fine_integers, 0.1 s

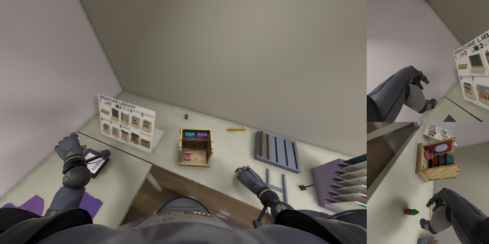R 300 -305 73, 57 -32 -75, 61 78 13, 20, tips 15 22 124, 15 72 125, 6 44 74, -10 40 66, -22 39 59. L 400 478 220, 54 45 -71, -54 -45 -71, 28, tips 14 -18 124, 15 -76 126, 6 -44 74, -10 -40 66, -21 -39 60. Base. Head 0 52. Camera 125 0 722, 61 0 -79, 0 -100 0
29968,-30470,7338,8495,22766,-1371,2046,1524,2217,12431,1504,7150,12507,646,4374,7411,-1006,3990,6580,-2161,3937,5917,39964,47803,21978,-21725,10172,-4193,2751,1441,-1758,12437,1487,-7635,12569,628,-4383,7379,-991,-4032,6591,-2121,-3880,5986,0,0,0,26,9091

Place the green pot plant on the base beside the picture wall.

30053,-30494,5187,8329,22818,-1301,2049,1537,2201,12431,1494,7157,12504,644,4383,7335,-1010,3982,6580,-2135,3935,5890,39957,47785,21991,-21723,10171,-4193,2733,1448,-1756,12438,1528,-7590,12570,627,-4398,7346,-995,-4041,6594,-2092,-3872,5986,2,0,0,32,9090
